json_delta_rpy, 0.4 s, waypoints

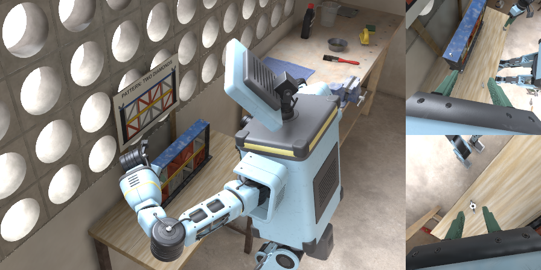R 269 -240 66, -1 0 -100, 58 81 0, 41. L 402 283 313, 10 -57 -82, -99 -16 0, 68. Base. Camera -373 1205 1453, 41 -67 -62, -85 -53 1

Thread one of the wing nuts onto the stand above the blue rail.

{"right": {"position": {"x": 0.2, "y": -3.1, "z": -51.0}, "rotation": {"roll": -0.3, "pitch": -0.3, "yaw": 0.1}}, "left": {"position": {"x": 0.1, "y": 0.1, "z": -0.1}}, "base": {"forward": 0.1, "left": -0.2, "turn_left": 0.0}}
